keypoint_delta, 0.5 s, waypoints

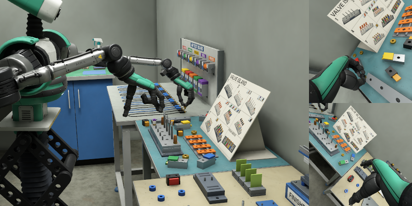R -44 330 1189, 1 100 -1, 91 -1 42, 96, tips 15 -12 123, 23 106 124, 6 106 125, -10 40 66, -21 39 60. L 147 489 1885, 0 100 1, -94 -1 35, 7, tips 15 -34 124, 24 -56 125, 6 -56 125, -10 -40 60, -21 -40 54. Base. Camera 582, -1 25 97, 100 2 0

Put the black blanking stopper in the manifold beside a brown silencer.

R500500500t500500500i499500500m499500500r500500500l500500500 L453449425508500498494500503t501483494i498507497m499510495r500499497l500499497 B500500500
